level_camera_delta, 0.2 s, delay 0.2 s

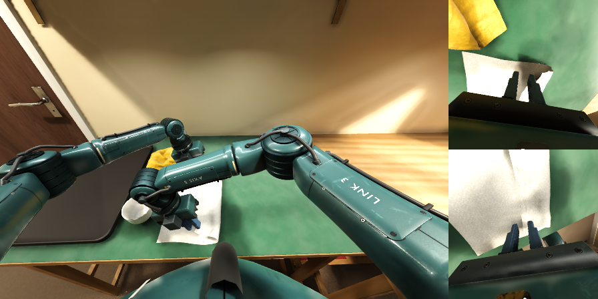R -95 475 211, 36 93 0, 93 -36 0, 20. L -100 463 429, 34 94 0, 94 -34 -1, 20. Base. Head 0 40. Camera 1310, 0 64 77, 100 0 0

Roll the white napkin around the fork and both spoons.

R477498500500500515500 L476499501500500515500
